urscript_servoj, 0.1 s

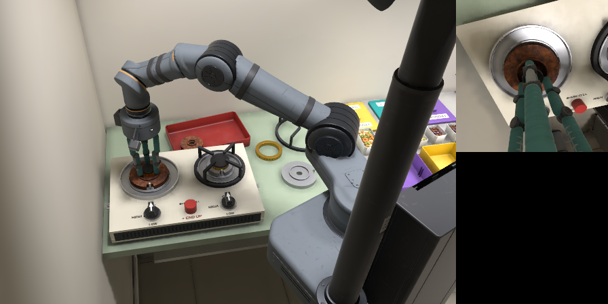R joints 15 -53 60 59 -20 72 11, 596 259 109, 0 0 -100, 13 -99 0, 38. Torso joints 794. Base. Camera -287 565 987, 62 -41 -67, -54 -84 1
servoj([0.2645, -0.9297, 1.0424, 1.0325, -0.3517, 1.2523, 0.1852])
rq_move(179)
set_torso([0.794])
set_base([0.000, 0.000, 0.0000])

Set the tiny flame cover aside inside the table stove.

servoj([0.2810, -0.9493, 0.9891, 1.0659, -0.3598, 1.2761, 0.1804])
rq_move(198)
set_base([0.000, 0.000, -0.0001])
